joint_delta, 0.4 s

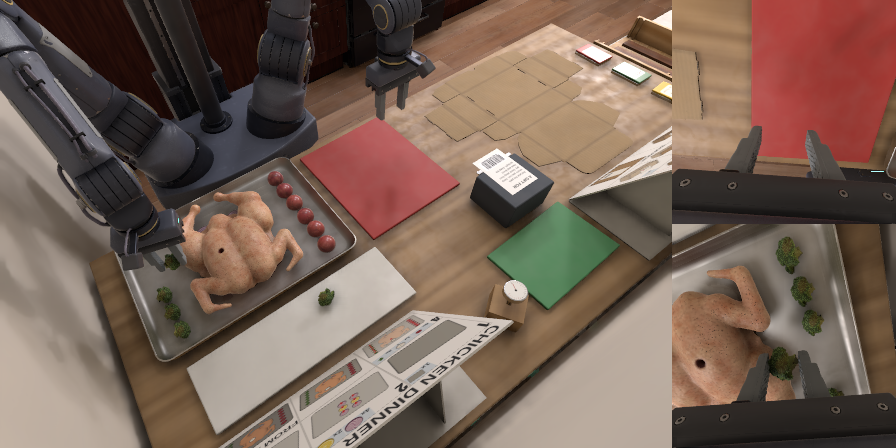R joints -18 13 -22 116 -19 52 23, 378 -259 86, 0 0 -100, -27 -96 0, 31. L joints -44 0 -53 115 -22 64 0, 341 314 138, 0 0 -100, 0 -100 0, 49. Torso joints 492. Base. Camera 904 -173 742, -50 28 -82, 56 82 -7

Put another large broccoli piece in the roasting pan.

R597518469573485375341498 L500501500501500499501500 B500500500
